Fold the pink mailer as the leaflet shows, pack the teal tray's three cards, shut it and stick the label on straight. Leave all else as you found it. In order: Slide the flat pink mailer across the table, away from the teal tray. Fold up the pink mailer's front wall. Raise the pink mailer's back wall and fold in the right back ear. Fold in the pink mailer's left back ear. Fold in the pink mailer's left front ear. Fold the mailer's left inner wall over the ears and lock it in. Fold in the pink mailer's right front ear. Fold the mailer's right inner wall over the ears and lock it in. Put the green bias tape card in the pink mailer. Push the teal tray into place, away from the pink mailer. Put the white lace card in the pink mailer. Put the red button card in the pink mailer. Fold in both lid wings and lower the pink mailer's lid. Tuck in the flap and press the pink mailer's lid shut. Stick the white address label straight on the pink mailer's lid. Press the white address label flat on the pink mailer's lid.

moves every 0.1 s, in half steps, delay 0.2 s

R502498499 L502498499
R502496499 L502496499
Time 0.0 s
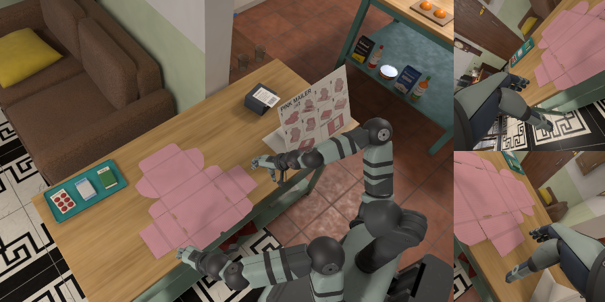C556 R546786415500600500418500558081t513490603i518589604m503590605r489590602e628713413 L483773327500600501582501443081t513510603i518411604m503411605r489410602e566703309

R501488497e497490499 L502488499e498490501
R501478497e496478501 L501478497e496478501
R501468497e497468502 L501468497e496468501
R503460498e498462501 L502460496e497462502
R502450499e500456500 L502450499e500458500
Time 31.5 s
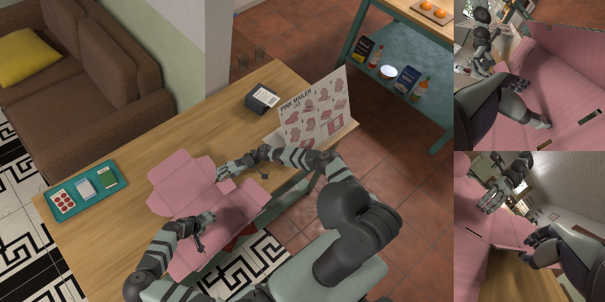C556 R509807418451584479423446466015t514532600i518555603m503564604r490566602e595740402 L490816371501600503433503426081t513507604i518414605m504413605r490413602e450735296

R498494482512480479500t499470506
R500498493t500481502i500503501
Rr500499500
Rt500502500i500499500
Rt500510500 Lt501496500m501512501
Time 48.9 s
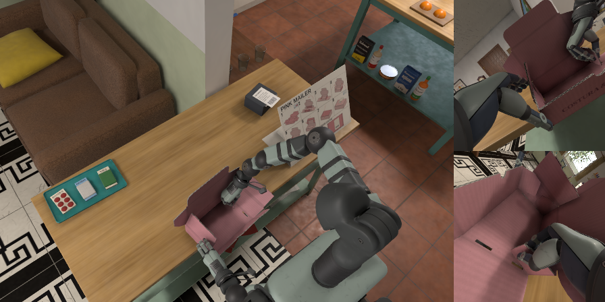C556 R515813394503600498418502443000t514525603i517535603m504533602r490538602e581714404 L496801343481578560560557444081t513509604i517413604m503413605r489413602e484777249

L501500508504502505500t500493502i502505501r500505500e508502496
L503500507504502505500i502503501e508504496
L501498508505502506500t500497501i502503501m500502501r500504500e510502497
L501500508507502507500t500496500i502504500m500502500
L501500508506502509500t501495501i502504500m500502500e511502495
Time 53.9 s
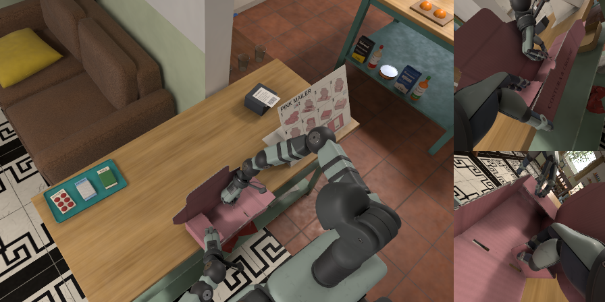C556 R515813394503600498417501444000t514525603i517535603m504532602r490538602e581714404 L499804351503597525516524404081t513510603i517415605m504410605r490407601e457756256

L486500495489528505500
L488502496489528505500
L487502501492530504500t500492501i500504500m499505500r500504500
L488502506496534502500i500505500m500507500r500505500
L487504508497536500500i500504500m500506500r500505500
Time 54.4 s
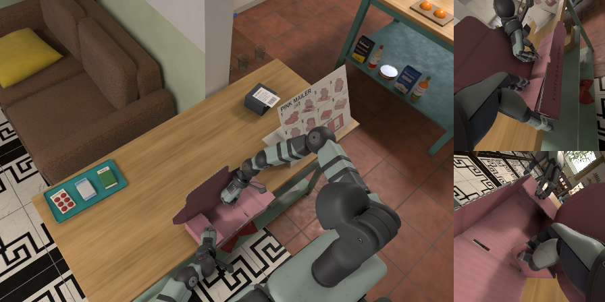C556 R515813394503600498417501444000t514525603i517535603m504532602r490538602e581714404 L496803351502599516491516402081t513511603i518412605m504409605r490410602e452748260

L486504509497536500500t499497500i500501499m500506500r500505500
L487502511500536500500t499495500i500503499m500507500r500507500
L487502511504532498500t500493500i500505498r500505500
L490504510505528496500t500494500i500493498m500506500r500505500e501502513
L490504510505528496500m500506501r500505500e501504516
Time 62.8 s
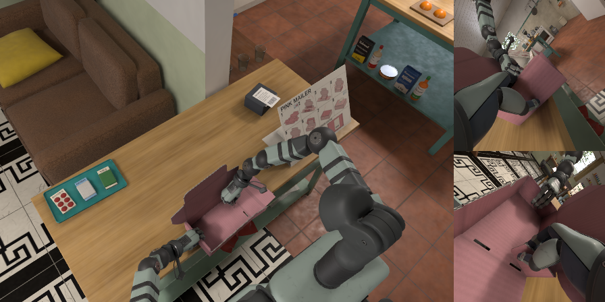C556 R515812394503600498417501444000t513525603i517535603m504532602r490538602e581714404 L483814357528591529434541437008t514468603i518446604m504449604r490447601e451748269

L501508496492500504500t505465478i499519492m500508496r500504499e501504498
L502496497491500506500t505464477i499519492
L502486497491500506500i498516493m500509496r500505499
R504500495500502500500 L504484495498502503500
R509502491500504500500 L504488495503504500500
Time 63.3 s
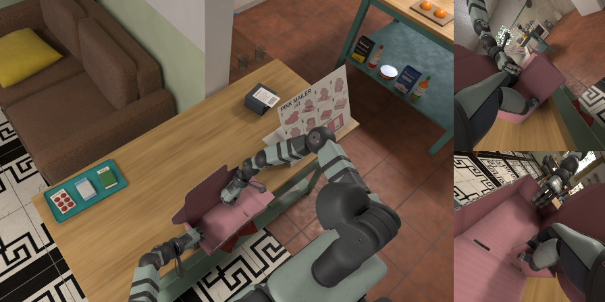C556 R515813394503600497417501444000t513525603i517535603m504532602r490538602e581714404 L483814356522595522432531433004t514466603i521450603m504449604r490447602e450747269

R511502491499504502500 L505494496504504498500i499517493m500510495r501506498
R511502491499504502500 L504496501502504497500
R509502491500504500500 L504496501501506498500
R509502491500504500500 Lt504473484i500513495m500507496r500504499
L503498500t501490496i500504499m500502499r500501500
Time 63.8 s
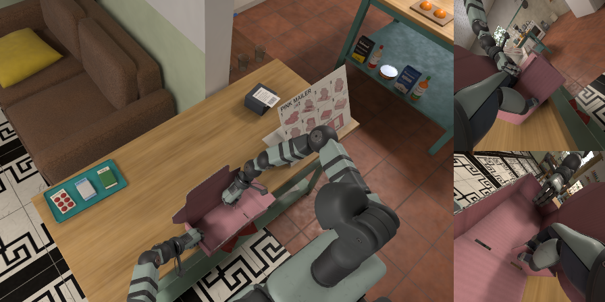C556 R516812393503600498416501446000t513525603i517535603m504533603r490538602e583713404 L483812355522596520429529435004t513466603i516450603m504449604r490448602e449745269

L503500500t500501500i500499500m500499500r500499500
Rm501492494 L503502500
L500504500i500499500m500499500r500499500
L501504498501502498500t500499499i500499500m500499500r500498500
L501504498t500501499i500497500m500497500r500496500
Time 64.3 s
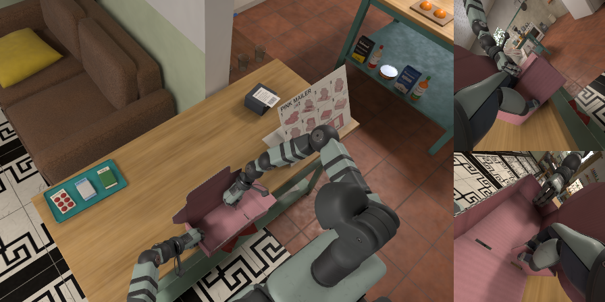C556 R517813392503600498415501448000t513525603i517535603m504533603r490538602e584713405 L483813355522595520429530437009t513470604i516448603m504448604r489447602e449745270

L503502500496500505500t500508500i500491501m500493501r500493500
L504500501493500510500t500516501i501487502m500489501r500491500
L504498501490500510500t500517501i501484502m500487501r500489500
L504498501490500510500t500515501i501485501m500487500r500489500
L503498500490500510500t500512500i501486500m500488500r500488500
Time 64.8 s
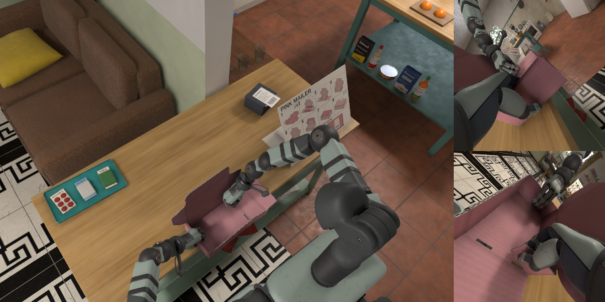C556 R517813392503600497415501448000t512525603i517534603m504533603r490538602e584713405 L484813356519597517427525436029t513480604i517438605m503439605r489439602e449745271

L503498502492500511500t500511500i500488500m500489500r500489500
L502500504491500513500i500493500m500493500r500493500
L503502507489500512500i500498500m500497500
L503502507489500512500i500502500
L503502507489500512500
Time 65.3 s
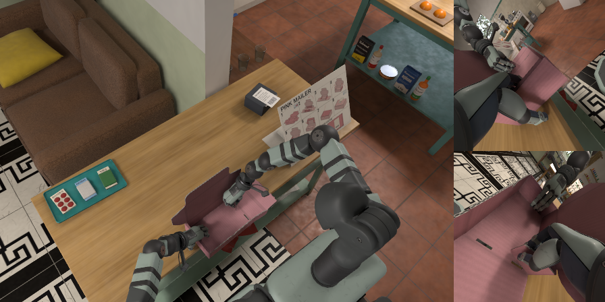C556 R517813392503600497415501448000t512525603i517534603m504533603r490538602e584713405 L484813356509599508425512435063t512497604i517419606m503423605r489423602e449743275

L503502507491500513500i500502500
Rt501527489i497484489m501493495 L500504507492500511500i500502500e507504527
R502498497501498506500t500509498i499494497m500498499 L502510504494500508500i500502500
R502494494503494512500t500499500i500501500m500501500 L503516500
R503492492505492516500r500501500 L502518497500500500500
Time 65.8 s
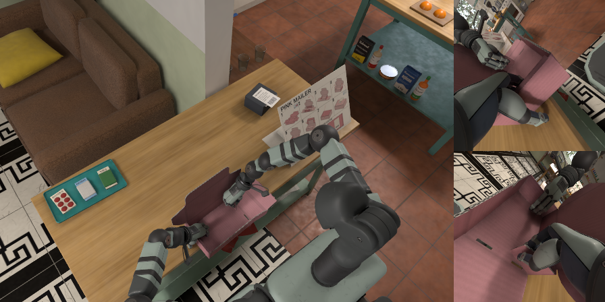C556 R517813392502600498415501447000t512524603i517534602m504533603r490538602e584713405 L483815358499600499425499434062t512498604i517422606m503423605r489423602e449742282

R503490492505492516500t500500499i500501500r500502500 L501518496
R500490493504492518500t500501499m500501500 L499518494
R501492496504492515500t500499499i500503501m500504500r500504500 L499518494i500500499
R501496498503496510500t500496500i501511502m500511501r500510500
Rt500493501i500518502m499517502r500514500
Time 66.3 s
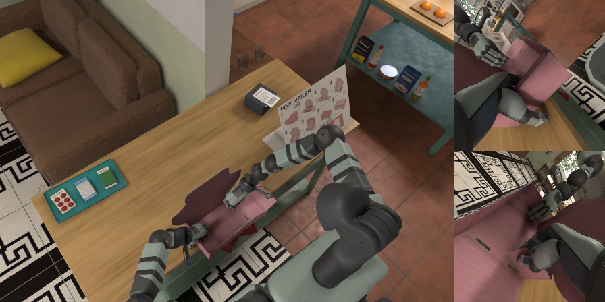C556 R517811390488599501419491441002t512521603i517537603m504535603r490540602e588713406 L484816358500600501425500434061t512498604i517424606m504424605r489423602e450744283

Rt500490501i500518501m499519502r500516500
Rt500487501i500517501m500517502r500510500 Lm499497502
Rt501489500m500512501r500510500 Li500499501
Rt501493500
Rt500501500i500502500
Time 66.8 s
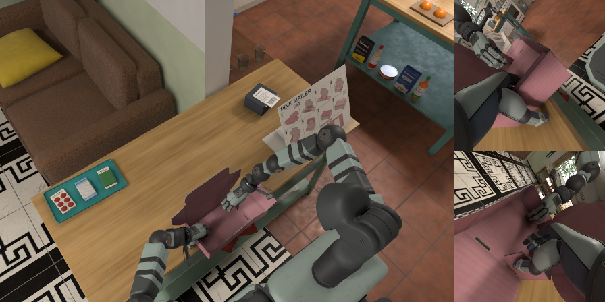C556 R517810390485599502420490440038t512508604i518559605m503558605r490557602e590714406 L484816359500600501425501434061t512498604i518424605m504425604r489423602e450744283

R490500493503494502500t500505501e497508498 L499518494m499496502
R477500484509484509500e485508497 L499522494
R471502479513480512500t500505500 L499524494
R469502482513478512500t499504500
R471502489512478511500 Lm498495502
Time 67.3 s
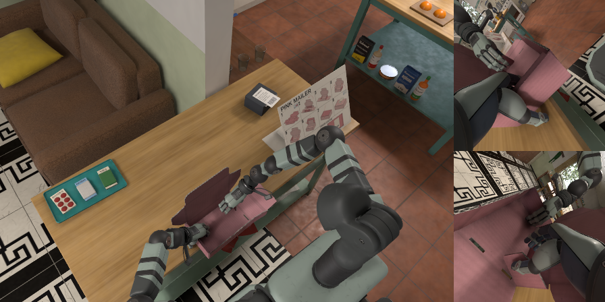C556 R514810388481598505425489434042t513508605i518562606m503562605r490563602e589715406 L484816359500600502425501434060t512498604i518424605m504425605r489423602e450744283

R474500498509478509500t499503500
R482500502505482506500 Lm498494502
hold
R514488501497506498500
R542468501490518490500t499499500i500503500m500503500r500502500 Li501498500m498493502
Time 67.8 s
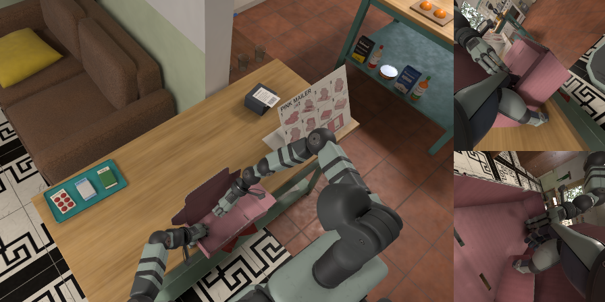C556 R507811386472596509439490421040t513510605i518562606m503562605r490563602e582715404 L484816359500600502425502434060t512498604i518424605m504425605r489423602e450744283

R563450506486524485500t499494500i500506500m500506500r500506500
R569442513483524483500t499489500i500509500m500509500r500509500
R578454515482518487500t500490500 Lm497493502
R590474509482510494500t501495500e589484503 Lm497492502
R599490503482504497500t501500500m500502500e594498499
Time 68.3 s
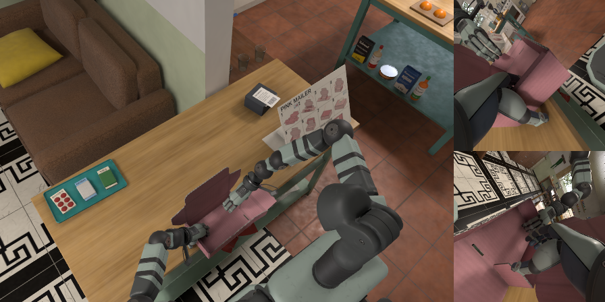C556 R520800387483599503426489434053t512504605i518569606m503569605r490570602e593707406 L484816359500600502425502434061t512498604i518424605m504425605r489423602e450744283

R602498500483502500500r500501500
R599502493486500502500t500503500
R598508484490500500500t500503500 Lm497491502
R591518477494500501500t500503500
R580530471t500503500
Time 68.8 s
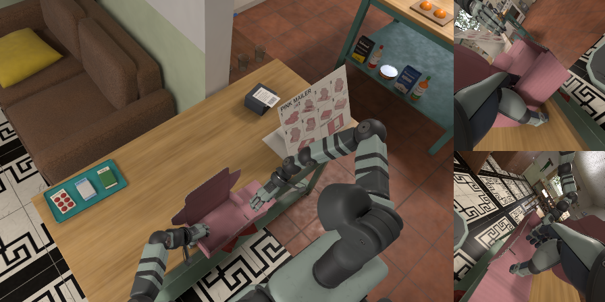C556 R547798386483598489424480439057t513502605i518571606m503572605r489572602e617704405 L484816359500600502425502434061t512498604i518424605m504425605r489423602e450744283

R555554478498500499500t500503500
R524578490
R484570518 Lm497490502
R445534549502500497500
R412508553505500494500e425512518
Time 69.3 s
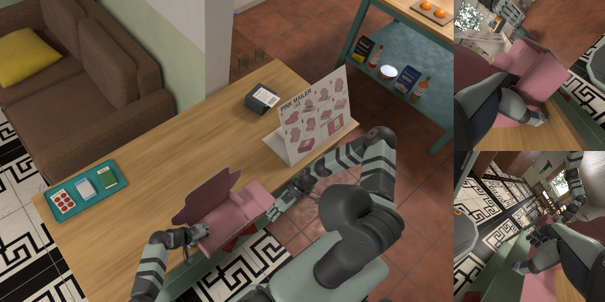C556 R561811381484598487423479439053t513506605i518571606m503572605r489572602e626710403 L484816359500600502425501434061t512498604i518424605m503425605r489423602e450744283

R393502531507500490500 Li500498499m497489502
R397506502508498489500
R413506477510494490500
R439506461509492491500 Li500501500m497488502
R464502457506492495500 Lm497488503
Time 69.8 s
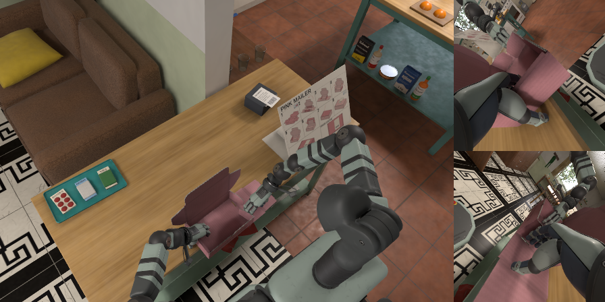C556 R538814388491599492423488437053t513506605i518571606m504571605r490572602e605715407 L484816359500600502425501434062t512498604i518422605m503425605r489423602e450744283

R483500468502494497500i500501500 Lm497488503
R495500486
R506500509499502502500 Lm497488502
R515502531498506503500 Lm497487502
R539498545495510506500
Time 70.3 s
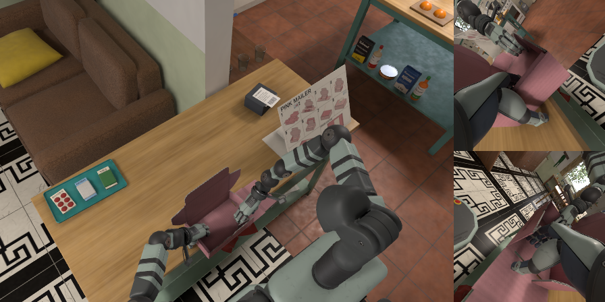C556 R531815381495600495426493433053t513506605i518571606m503572605r490572602e594714406 L484816358500600502425502434061t512498604i518423605m503424605r489423602e450744282

R566492553491514513500
R581488551487520518500e612510495
R580488550486526519500t500499500i500501500m500501500r500501500 Lm497487501
R570494533488528521500t500498500i500502500m500502500r500502500
R559504508491528523500
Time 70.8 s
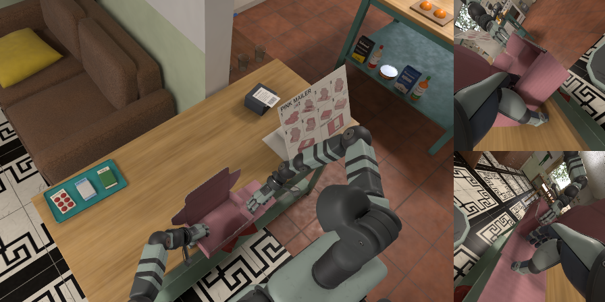C556 R545813392483598489419480445053t513506605i518572606m503572605r490572602e610715407 L484816358500600502425502434061t512498604i518423605m503424606r489423602e450744282

R550512489492530524500 Lm497486501
R549514484492530524500m500501500
R551514485492530524500
R551512485492528524500 Lm497486501
R551514485492530524500
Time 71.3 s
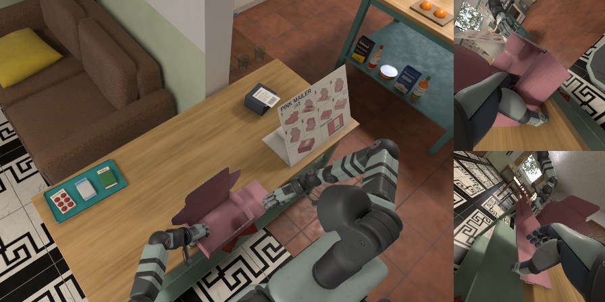C556 R559814392460591489414459470057t513505605i518574606m503574605r490574602e634722400 L484816358500600502425502434062t512498604i518423605m503424605r489423602e450744282

R551514485492530524500
R542526486495530524500
R527544487497530525500
R513566489497528525500
R501582488500528524500
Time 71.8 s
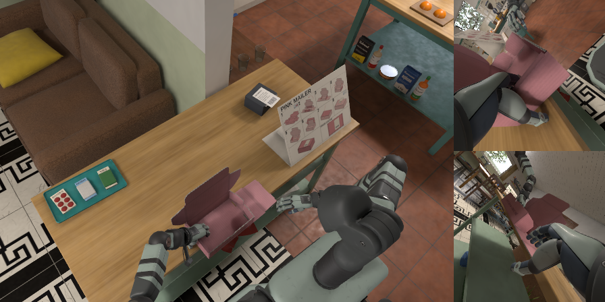C556 R571819389440580498420440496057t513505605i518574606m503574605r490574602e643733392 L484816358500600502425501434062t512498604i518423605m503424605r489423602e450744282

R497570488500524520500
R499536492
Lm498485501
hold
hold
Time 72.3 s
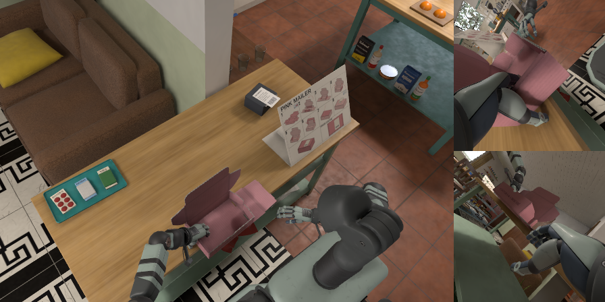C556 R572833387429569510431428509057t513505605i518574606m503574605r490574602e636760381 L484816358500600502425501434062t512498604i518423605m503423605r489423602e450744282

hold
hold
R498502503
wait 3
R484500518e500498497
R470500538e497498500
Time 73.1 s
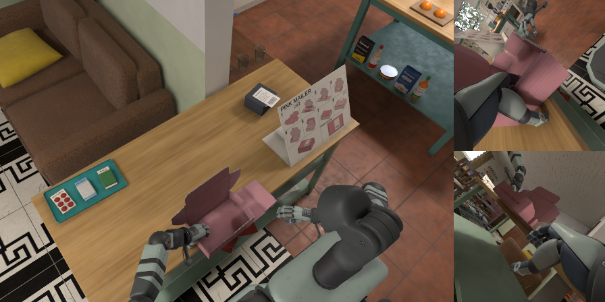C556 R571833387429569510431428509057t513505605i518574606m503574605r490574602e635761381 L484816358500600502425501434062t512498604i518423605m503423605r489423602e450744282

R463500547e488500506
R464498543
R476492530
R489482515 Lm498487502
R495462506
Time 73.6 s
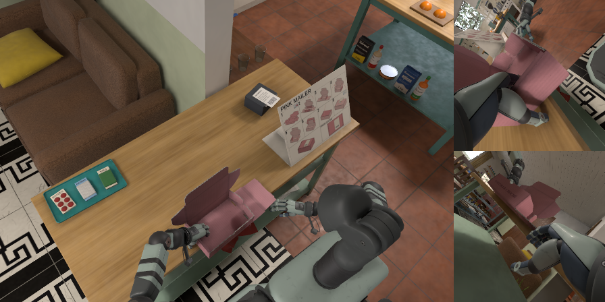C556 R565833395429569509431428509057t513505605i518574606m503574605r490574602e633760382 L483816359500600502425501434062t512498604i518423605m503422605r489423602e450744283

R494442505500498500500r500501500 Lm498488502
R488432503501488496500
R480432503499478492500 Lm499489502
R472444504500476490500 Lm499490502
R469460505501478488500
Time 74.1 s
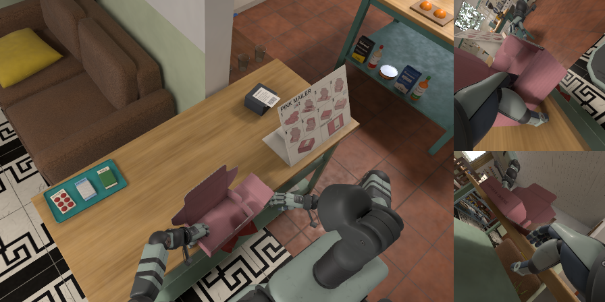C556 R562822397429570507430429507056t513505605i518574606m504573605r490575602e637749389 L483816359500600502425502434063t512498604i518423605m502421605r489423602e450744283

R468468504499480487500m500503500 Lm500494501
R466470505499480487500 Lm501498501
R466472505501478488500 Lm501503502
R466472505502476487500m500503500 Lm502507502
R468472504503476485500 Li500501501m502510503
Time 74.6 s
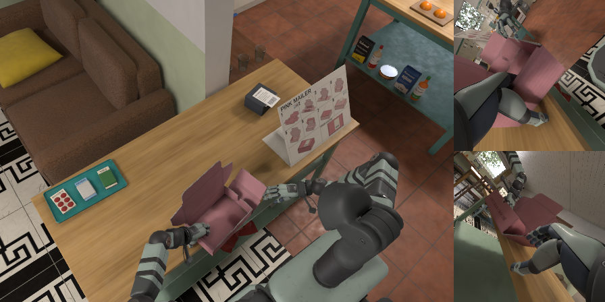C556 R555811398437577494423436493056t513505605i518574606m503573605r490575602e637733395 L484816359500600503425502434068t512498604i518423605m502411605r489423602e450744283

R468472504503476485500 Lm502512502
R466474503503476485500i500502500m500499500 Lm502514502
R467474501505474486500 Lm502516501
R467472501505474486500 Lm502518501
R467474498506474485500i500503499 Li499498500m502519501
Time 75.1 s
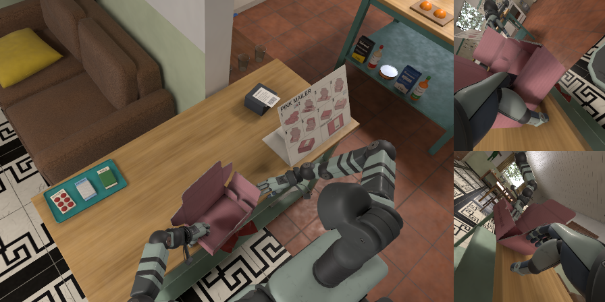C556 R547804399449584484420446474057t513505605i518573606m503575605r490575602e632724400 L484816360500600503425502434066t512498604i518425606m502413605r489423602e450744283

R469476495507476487500 Lm502518500
R471478492507478490500 Li500497500m502518500
R473480490507480490500 Li500497500m501516500
R469482488505480489500
R458480477503484492500
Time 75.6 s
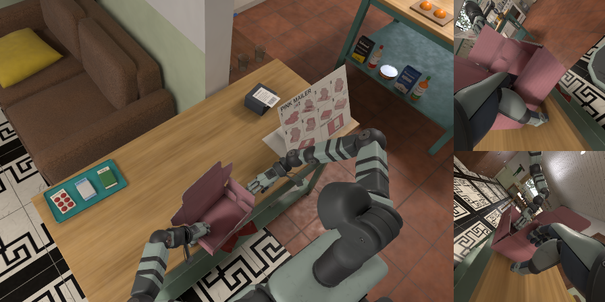C556 R540798399463590478423457453057t513505605i517574605m503574605r490575602e621715405 L484816360500600503425502434061t512498604i517425606m504423605r489423602e450744283

R447482464502488497500 Li501497499m500507500
R451496462 Lm500504500
R460514466 Lm499500501
R468526472i501505501e473530503 Lm499498502e504506508
R474532478 Lm499496502
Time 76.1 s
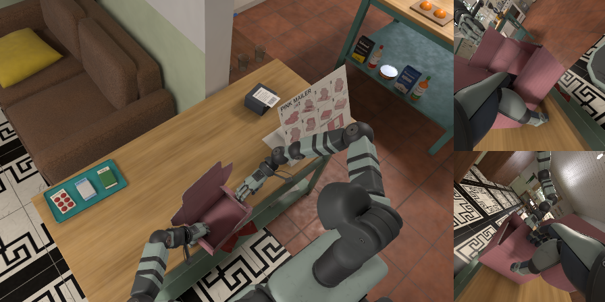C556 R529794393471593477427463442056t513505605i517572605m503574605r490575602e609711407 L484816359500600502425501434057t512498604i517423605m505433604r489423602e450744283

R480538483i501504500 Li501500501m499494502
R487538488i500502500 Lm499493503
R491540491t500503500m500499500r500499500 Li502501501m498491503
R495540494t501517500i499493501m500496500r500496500 Lm498490502
R497528498t502531497i499485500m500492499 Lm498488502
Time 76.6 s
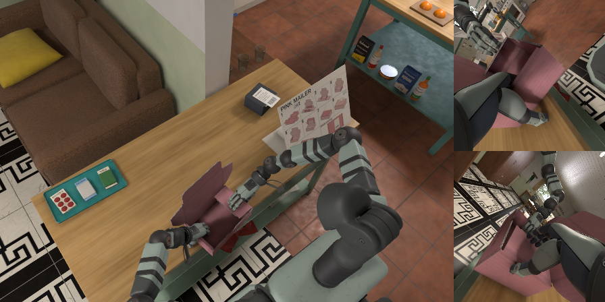C556 R523802388471593477427463442062t512501604i518577605m504574605r490575602e603718407 L484816359500600502425501434058t512498604i517422605m504432604r489423602e450744283

Rt504541493i499480499m500489499 Li502502500m498487502
Rt503533495i500489499m500492499 Lm498486502
Rt502525497i500496500m500498500 Li502502501m498485502
R490498490t501511499i500503500m500503500 Lm499486502
R493498493499498502500t500507499m500502500 Lm500487502
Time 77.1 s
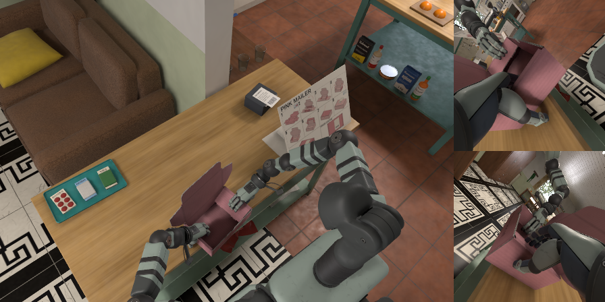C556 R524808388472593478427464442039t512513604i517564606m504565604r490571602e601721407 L484816359500600502425501434059t512498604i518424605m503428604r489423602e450744283

R493502500501492498500t500503500i500499500m500499500
R494506508505486494500t500501500m500498500 Li499501500
R495510514507484493500t499500500i500498500m500499500r500501500 Lm501498501
R497512515509484491500t499500500i500499500r500502500 Lm501500501
R501514513512490487500t500499500i499500500m500501500 Li498502499m501503501
